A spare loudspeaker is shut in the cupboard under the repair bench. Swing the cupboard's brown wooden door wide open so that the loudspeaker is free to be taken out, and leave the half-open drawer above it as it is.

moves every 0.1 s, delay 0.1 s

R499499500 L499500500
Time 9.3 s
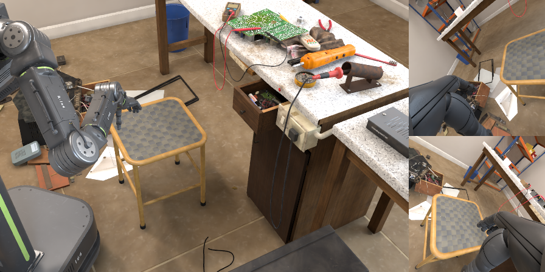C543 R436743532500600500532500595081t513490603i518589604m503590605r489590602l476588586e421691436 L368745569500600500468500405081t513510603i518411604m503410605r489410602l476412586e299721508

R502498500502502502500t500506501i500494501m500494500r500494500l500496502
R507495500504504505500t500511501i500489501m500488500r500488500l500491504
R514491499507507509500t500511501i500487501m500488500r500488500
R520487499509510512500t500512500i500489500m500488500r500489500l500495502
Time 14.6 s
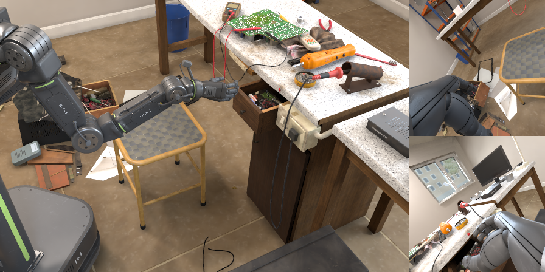C543 R523709537552526581584500446037t513514605i518564605m503564605r490565602l477566591e413722490 L368749569500600500468500405081t513510603i518411604m503410605r489410602l476412586e299724508

R499527500e500526500 L499528500e500526500
R499531500e499527500 L499532500e499527500
R499530499e499527500 L499531500e499527500
R499528499e499527500 L499528499e499527500
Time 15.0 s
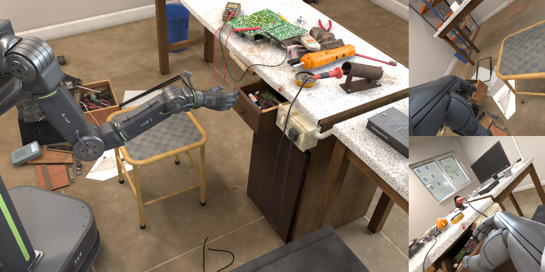C543 R523719537552526581584500446037t513514605i518564605m503564605r490565602l477566591e413730490 L368759569500600500468500405081t513510603i518411604m503410605r489410602l476412586e299732508

R499525499e500526500 L499525499e500527500
R499524500e500526500 L499525499e501526500
R499525500e500526500 L499525500e501526500
R499525500e500526500 L500526500e501526500
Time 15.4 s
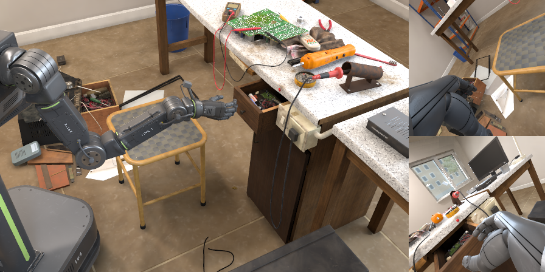C543 R523728537552526581584500446037t513514605i518564605m503564605r490565602l477566591e413740490 L368768569500600500468500405081t513510603i518411604m503410605r489410602l476412586e298741508

R499525500e500526500 L500525500e501526500
R499525499e500526500 L500526500e500526500
R499525499e500526500 L499525500e500526500
R499524499e501526500 L499525500e500526500
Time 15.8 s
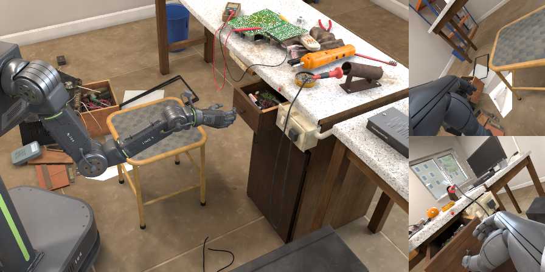C543 R523737537552526581584500446037t513514605i518564605m503564605r490565602l477566591e413749490 L368777569500600500468500405081t513510603i518411604m503410605r489410602l476412586e299750508

R499525500e500526499 L499526500e500526500
R499525500e501526500 L499526499e500526500
R499525500e501526500 L499525499e500526500
R499524499e501526500 L499524499e500526500
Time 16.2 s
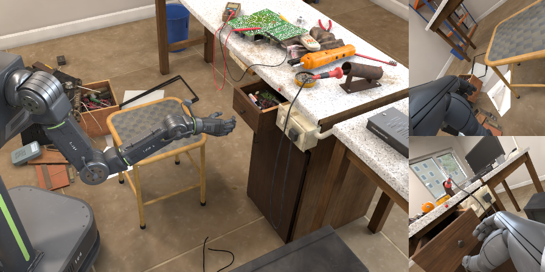C543 R523746537552526581584500446037t513514605i518564605m503564605r490565602l477566591e413757490 L368787569500600500468500405081t513510603i518411604m503410605r489410602l476412586e298759508

R499525499e500526500 L500526500e500526500
R500524499e501526500 L500526500e501526500
R500525500e500526500 L500526500e500526500
R500524500e501526500 L499525500e500526500
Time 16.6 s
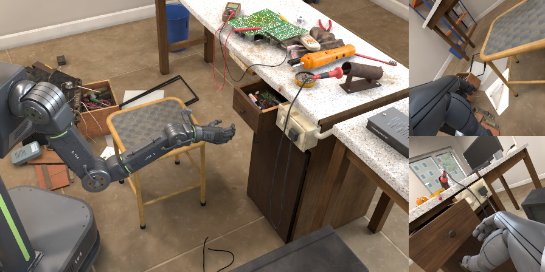C543 R523755537552526581584500446037t513514605i518564605m503564605r490565602l477566591e413766490 L368795569500600500468500405081t513510603i518411604m503410605r489410602l476412586e298768508

R499525500e500526500 L499525500e500526500
R499525500e500526500 L499526500e500526500
R499525500e500526500 L499526499e500526500
R499525499e500526500 L500525499e500526500
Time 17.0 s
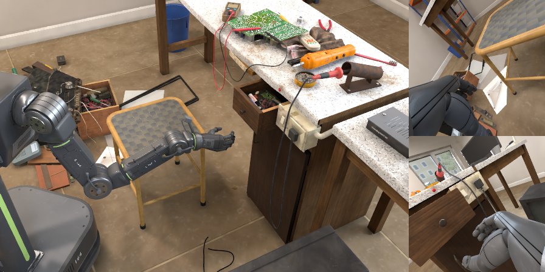C543 R523764537552526581584500446037t513514605i518564605m503564605r490565602l477566591e413775490 L368804569500600500468500405081t513510603i518411604m503410605r489410602l476412586e298777508

R499524499e500526500 L500524499e501526500
R499524499e500526500 L500524500e501526500
R499525500e500526500 L499526500e500526500
R499524500e501526500 L499525500e500526500
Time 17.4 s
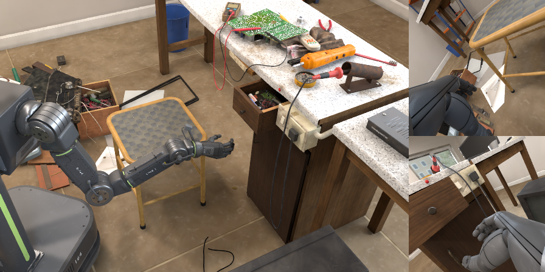C543 R523773537552526581584500446037t513514605i518564605m503564605r490565602l477566591e413784490 L368813569500600500468500405081t513510603i518411604m503410605r489410602l476412586e298786508

R499525500e500526500 L499526500e500526500
R500524500e500526500 L500525500e500526500
R500523500e501526500 L500524500e501526500
R500519500e502526500 L500520500e502526500
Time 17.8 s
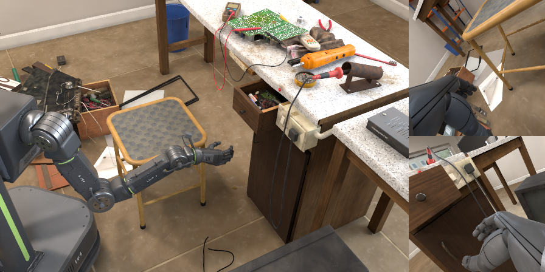C543 R523782537552526581584500446037t513514605i518564605m503564605r490565602l477566591e413793490 L368822569500600500468500405081t513510603i518411604m503410605r489410602l476412586e298795508

R499514499e502521499 L499515500e502522500
R499509499e501514499 L499510500e501514500
Re500507500 Le500507500
hold
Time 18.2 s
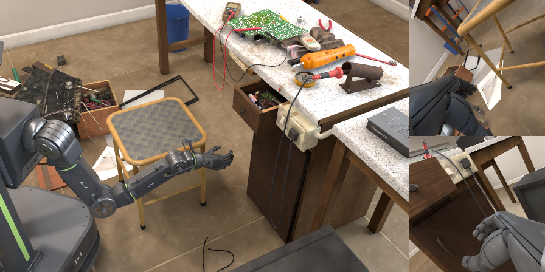C543 R523787537552526581584500446037t513514605i518564605m503564605r490565602l477566591e413801490 L368827569500600500468500405081t513510603i518411604m503410605r489410602l476412586e299803508

hold
hold
R508501507
R517502514
R528503524
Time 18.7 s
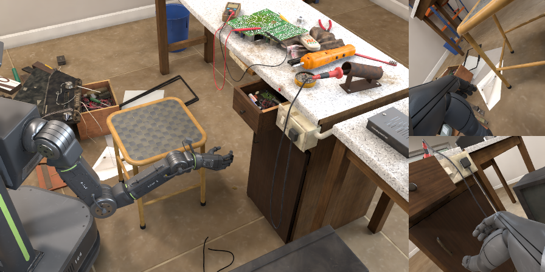C543 R523787537552526581584500446037t513514605i518564605m503564605r490565602l477566591e414801490 L368827569500600500468500405081t513510603i518411604m503410605r489410602l476412586e299803508

R534504530t500501500r500499500
R538505534m500499500
R539505536t500503500i500497500m500498500r500497500l500497500
R538506538i500499500m500500501
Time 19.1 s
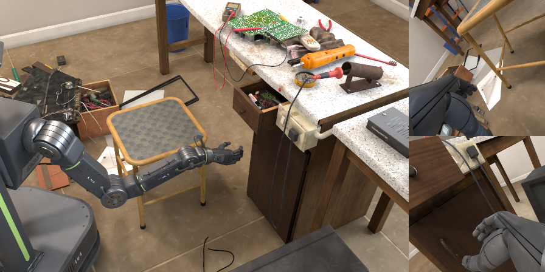C543 R534789546552526581584500446036t513515605i518564605m503564605r490564602l477566591e423797499 L368827569500600500468500405081t513510603i518411604m503410605r489410602l476412586e299803508

R537507538t500508499i500496500m500499500r500495500l500495500
R532507536t500504500i500496500m500496500
R527507533500501500500t500503500i500498500m500498500r500496500l500496500
R520506528t500508498i500496499m500497499r500497500l500497500
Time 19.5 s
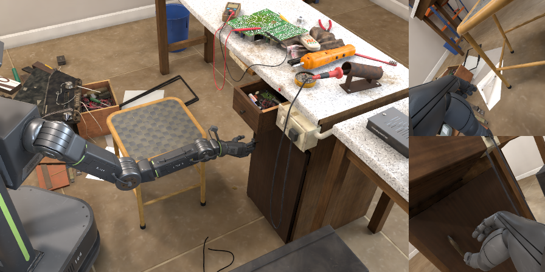C543 R548792559552526581584500446027t513521604i518560605m503562605r490559602l477561591e435786511 L368828569500600500468500405081t513510603i518411604m503410605r489410602l476412586e299803508

R515505522t499503500i500496500m500496500r500495500l500495500
R510503516t499502500m500495500r500495500l500495500
R506501510t500501501i500497500r500494500l500495500
R502500506i500496500m500495500r500494500l500496500
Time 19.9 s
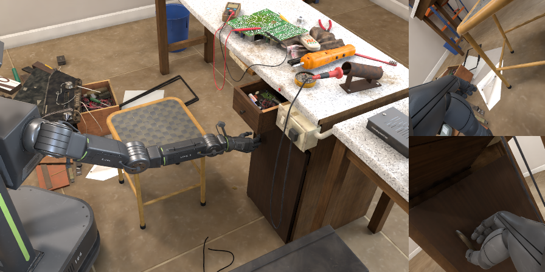C543 R554794567553525581584500446019t512525604i518556605m503557605r490554602l477556591e442775519 L368828569500600500468500405081t513510603i518411604m503410605r489410602l476412586e299803508

R501499503t500503500i500496500m500495500r500494500l500496500
R500499501t500504500i500496500m500495500r500494500l500496500
Rt500504500i500496500m500495500r500494500l500496500
Rt500504500i500496500m500495500r500500499l500496500
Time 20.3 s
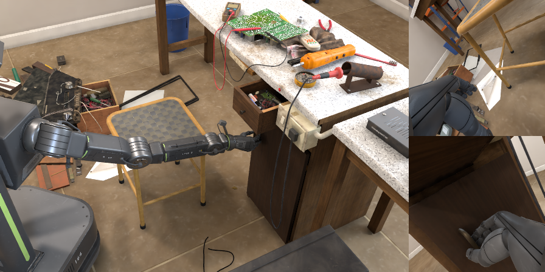C543 R555794569553526581584500446011t513528604i518551605m503551605r489547603l477550591e443772521 L368828569500600500468500405081t513510603i518411604m503410605r489410602l476412586e299803508

Rt500504500i500496500m500495500l500496500
Rt500505500i500495500m500495500l500496500
Rt500499500i500495500m500500499
R497499498t500502499i500497500m500498499l501497500
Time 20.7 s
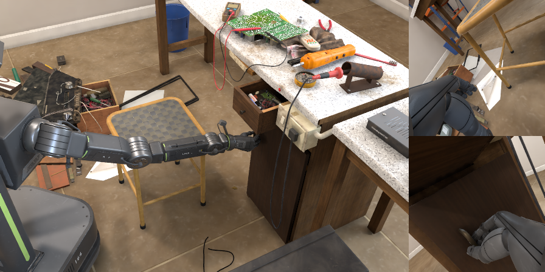C543 R555794569553526581584500446002t513531605i518546605m503547606r489548602l476545591e443772521 L368828569500600500468500405081t513510603i518411604m503410605r489410602l476412586e299803508

R494499496t501509497i500497498m500496498
R487499491500499500500t501516494i499493496m500494498r500498499
R480499486500498500500t502518493i499491496m500494497
R472498478499497500500t501516493m501494497r501497499e476540467
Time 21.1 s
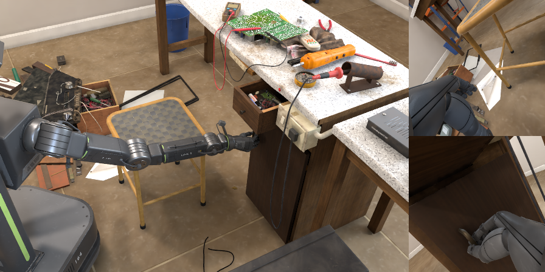C543 R553795568552526581584500446000t513533604i518544605m503546606r489548602l477542591e441775520 L368828569500600500468500405081t513510603i518411604m503410605r489410602l476412586e299803508

R466498471499497500500i500494497e473542457
R462498464499496500500t502516493r500499500e471539450
R461498458499496501500e471534446
R462498453498497501500t502515494e473527444
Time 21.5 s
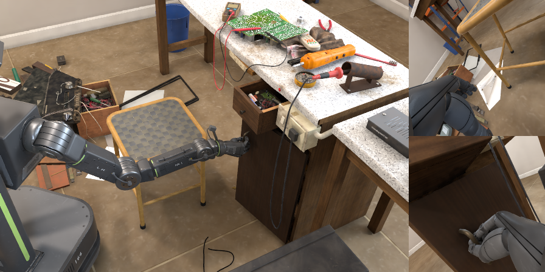C543 R543795560550528582585500448000t513535603i518542604m504542604r490547602l477542591e432789508 L368828569500600500468500405081t513510603i518411604m503410605r489410602l476412586e299803508

R465498449498498501500r500498499e474521442
R469498446497498501500e476515443
R473498443497499502500e478509444
R477498441497500502500l500499500e480504445
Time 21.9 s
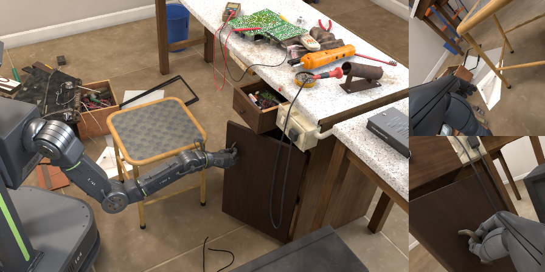C543 R530795543548531582587500450000t513537603i518543604m504542604r489547602l477543592e422798489 L368828569500600500468500405081t513510603i518411604m503410605r489410602l476412586e299803508

R481498439497501502500
R486498439497503502500
R491498440497504502500r501497499
R496498441497504502500t502510496i499494498m500498500l501499499
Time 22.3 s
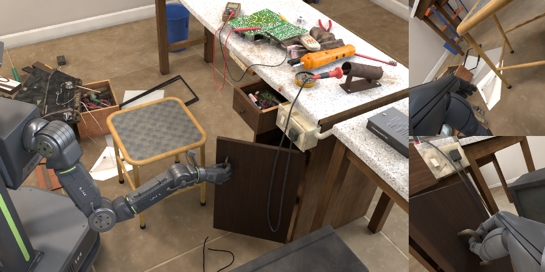C543 R523794523548535580586500449000t513539602i518544604m504543604r489549603l476543592e415798471 L368828569500600500468500405081t513510603i518411604m503410605r489410602l476412586e299803508

R501498443497505501500t501503499i499498499m500501500r501497499l500502500
R506498446498505501500t500492502i500504501m499506501r500501499l500508501e497487467
R509498450499505501500t500489502i500506501m499508501r500502499l501508500e500486472
R511499455499505501500r500501499l501509500e502486476
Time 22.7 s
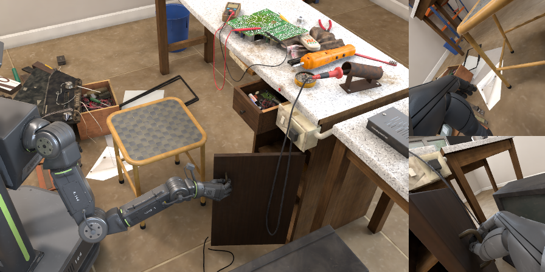C543 R523794503551539577583500445000t513537603i518546605m504545604r490551603l476546592e412795459 L368828569500600500468500405081t513510603i518411604m503410605r489410602l476412586e299803508

R512499460499505501500t500491501i499506500m500506500r500502499l501505499
R512499465499505500500t500495500m500503500l500505500
R511499469499504500500t500494500i500505500m500505500r500504500l500506500
R509499474500503500500t500497500
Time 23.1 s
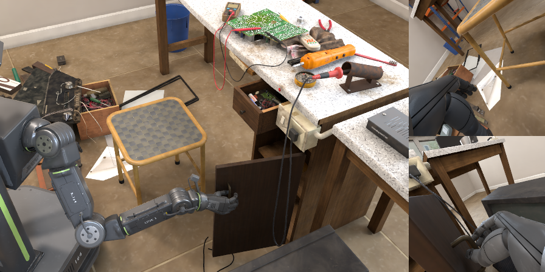C543 R527794489555540574580500440016t513525605i517553605m503553605r490554602l477554592e413791452 L368828569500600500468500405081t513510603i518411604m503410605r489410602l476412586e299803508

R507499480500503500500
R504499485r500501500
R502499490
R500499495500501500500
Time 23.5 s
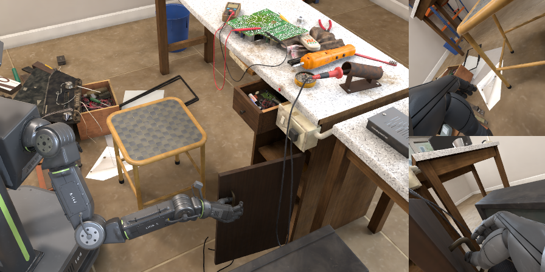C543 R530794481557540572578500438023t513521605i518556606m503557605r490557602l477559592e414788449 L368827569500600500468500405081t513510603i518411604m503410605r489410602l476412586e299803508

R499499500500502500500t500501499
R497499503
R496499506500503500500
R496499506500503500500
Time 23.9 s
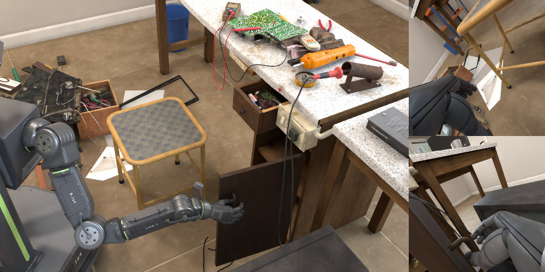C543 R530794480558540571577500436022t513522604i518556606m503557605r490557602l477559592e413789450 L368827569500600500468500405081t513510603i518411604m503410605r489410602l476412586e299803508

R497499507500503500500
R497499505
R498499504500502500500
hold
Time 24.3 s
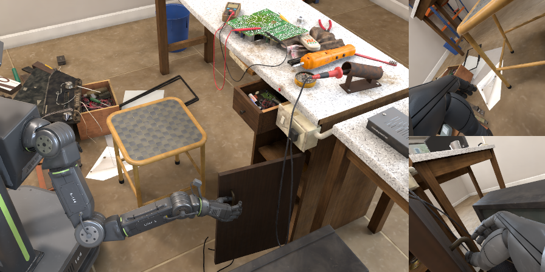C543 R529794482560541569575500434022t513522604i518556606m503557605r490557602l477559592e412792454 L368827569500600500468500405081t513510603i518411604m503410605r489410602l476412586e299803508

R499499501
hold
hold
hold
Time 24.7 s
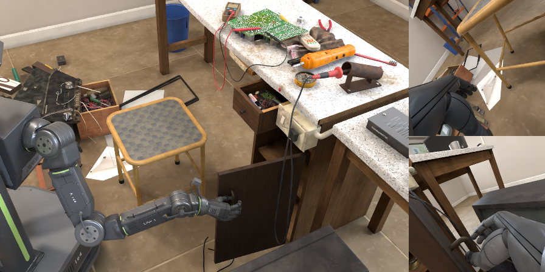C543 R528794482561541568574500433022t513522604i518556606m503557605r490557602l477559592e412793455 L368827569500600500468500405081t513510603i518411604m503410605r489410602l476412586e299803508

hold
hold
R499499502
R498499503
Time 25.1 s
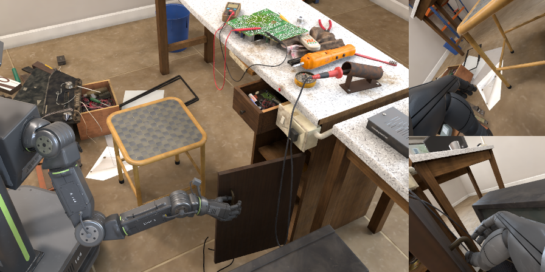C543 R528794482561541568574500433022t513522604i518556606m503557605r490557602l477559592e412793455 L368827569500600500468500405081t513510603i518411604m503410605r489410602l476412586e299803508

hold
hold
hold
R500499500
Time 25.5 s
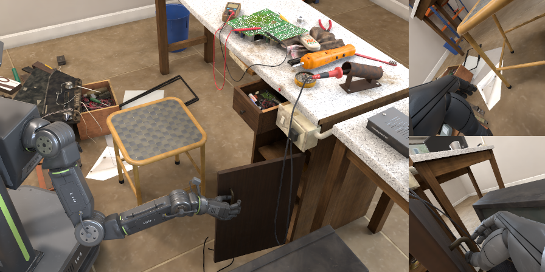C543 R528794483561541568574500433022t513522604i518556606m503557605r490557602l477559592e412793456 L368827569500600500468500405081t513510603i518411604m503410605r489410602l476412586e299803508

hold
hold
hold
Rt500500501
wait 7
R500499501
R499499502
R499499503
R498499503
hold
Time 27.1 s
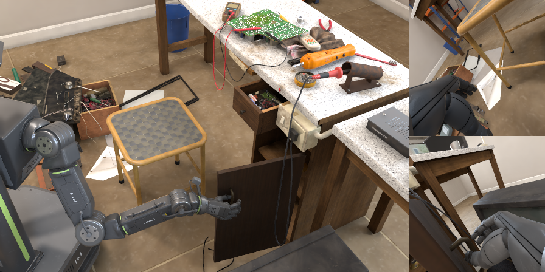C543 R528794484561541568574500433022t513522605i518556606m503557605r490557602l477559592e412793456 L368827569500600500468500405081t513510603i518411604m503410605r489410602l476412586e299803508

hold
hold
hold
hold
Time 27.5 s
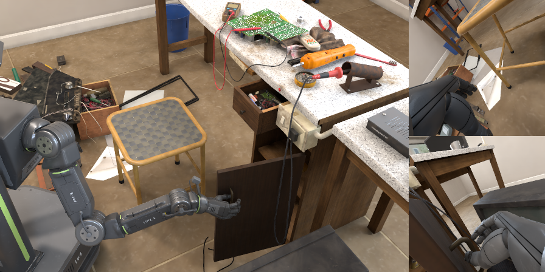C543 R528794484561541568574500433022t513522605i518556606m503557605r490557602l477559592e412794456 L368827569500600500468500405081t513510603i518411604m503410605r489410602l476412586e299803508

hold
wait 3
R499500501
R498500503
hold
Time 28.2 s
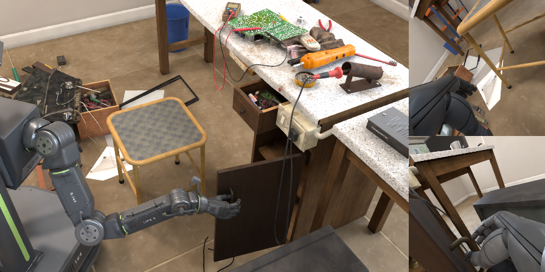C543 R528794484561541568574500433022t513522605i518556606m503557605r490557602l477559592e412794456 L368827569500600500468500405081t513510603i518411604m503410605r489410602l476412586e299803508

R499499502
hold
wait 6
R499499501
R498499503
